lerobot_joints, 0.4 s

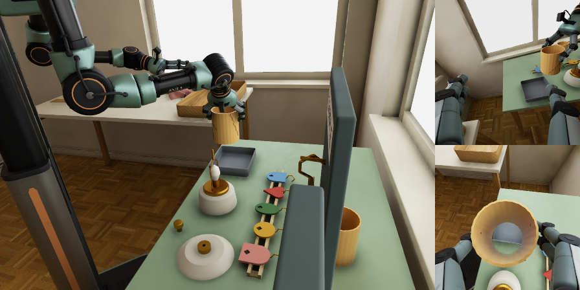R joints -4 -2 96 32 -72 29, 479 -104 234, 35 52 -78, 83 -56 0, 82, tips 0 -54 145, 12 46 147, -12 45 146. L joints -22 25 104 94 -38 -7, 461 202 324, 69 -65 -32, -73 -62 -29, 126, tips 0 75 145, 12 -74 147, -12 -74 147. Torso joints 945. Base. Camera 56 -900 578, 39 81 -45, 88 -47 -8
{"right_j1.pos": -3.7, "right_j2.pos": -2.0, "right_j3.pos": 96.2, "right_j4.pos": 31.6, "right_j5.pos": -71.6, "right_j6.pos": 29.1, "right_grip.pos": 65, "right_thumb_x.pos": 0.0, "right_thumb_y.pos": -53.9, "right_thumb_z.pos": 145.4, "right_index_x.pos": 11.5, "right_index_y.pos": 45.7, "right_index_z.pos": 146.6, "right_middle_x.pos": -11.5, "right_middle_y.pos": 45.4, "right_middle_z.pos": 146.5, "left_j1.pos": -21.7, "left_j2.pos": 25.3, "left_j3.pos": 104.4, "left_j4.pos": 93.7, "left_j5.pos": -37.5, "left_j6.pos": -7.0, "left_grip.pos": 100, "left_thumb_x.pos": 0.0, "left_thumb_y.pos": 75.2, "left_thumb_z.pos": 145.4, "left_index_x.pos": 11.5, "left_index_y.pos": -74.1, "left_index_z.pos": 146.5, "left_middle_x.pos": -11.5, "left_middle_y.pos": -74.1, "left_middle_z.pos": 146.5, "t1.pos": 945.0, "forward.pos": 0.0, "left.pos": 0.0, "turn_left.pos": 0.0}

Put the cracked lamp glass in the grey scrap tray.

{"right_j1.pos": 9.4, "right_j2.pos": -6.5, "right_j3.pos": 69.8, "right_j4.pos": 31.4, "right_j5.pos": -63.0, "right_j6.pos": 17.1, "right_grip.pos": 53, "right_thumb_x.pos": 0.0, "right_thumb_y.pos": -35.9, "right_thumb_z.pos": 144.9, "right_index_x.pos": 11.5, "right_index_y.pos": 30.6, "right_index_z.pos": 145.5, "right_middle_x.pos": -11.5, "right_middle_y.pos": 30.5, "right_middle_z.pos": 145.4, "left_j1.pos": -21.8, "left_j2.pos": 25.4, "left_j3.pos": 104.6, "left_j4.pos": 93.8, "left_j5.pos": -37.5, "left_j6.pos": -7.1, "left_grip.pos": 100, "left_thumb_x.pos": 0.0, "left_thumb_y.pos": 75.2, "left_thumb_z.pos": 145.4, "left_index_x.pos": 11.5, "left_index_y.pos": -74.1, "left_index_z.pos": 146.5, "left_middle_x.pos": -11.5, "left_middle_y.pos": -74.1, "left_middle_z.pos": 146.5, "t1.pos": 945.1, "forward.pos": 0.0, "left.pos": -0.1, "turn_left.pos": 0.0}
